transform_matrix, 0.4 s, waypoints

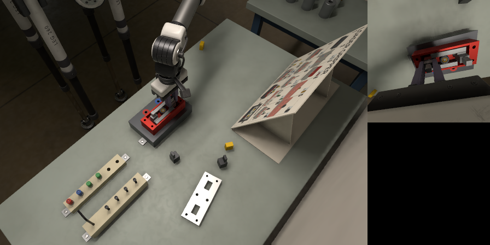R 636 -48 89, 0 0 -100, -1 -100 0, 19. Base. Camera 1019 -390 823, -35 36 -87, 74 67 -2
matrix: 1.000 -0.007 -0.003 0.636 -0.007 -1.000 0.001 -0.048 -0.003 -0.001 -1.000 0.089; gripper: 0.019
base: 0.000 0.000 0.000

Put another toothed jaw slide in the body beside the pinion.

matrix: 1.000 -0.007 -0.002 0.636 -0.007 -1.000 0.001 -0.048 -0.002 -0.001 -1.000 0.089; gripper: 0.029
